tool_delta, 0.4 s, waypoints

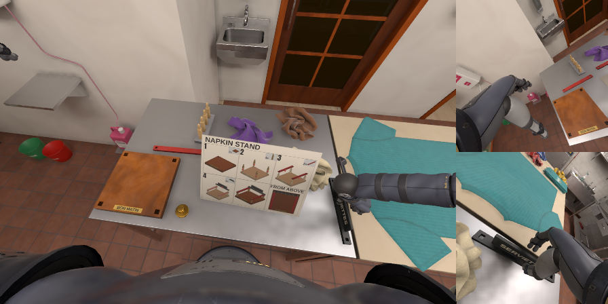R 466 721 227, 0 100 1, 99 0 -10, 35, tips 15 22 124, 24 72 125, 6 72 125, -10 40 66, -22 39 59. L -442 203 304, 0 100 0, -5 0 -100, 96, tips 15 12 123, 21 -106 124, 4 -106 125, -13 -107 122, -28 -104 102. Base. Head 3 57. Camera 790, 0 84 54, 100 0 0

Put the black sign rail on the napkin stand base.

R499500523500500500499t500500500i500500499m500500500r499500500l501501500 L500500500
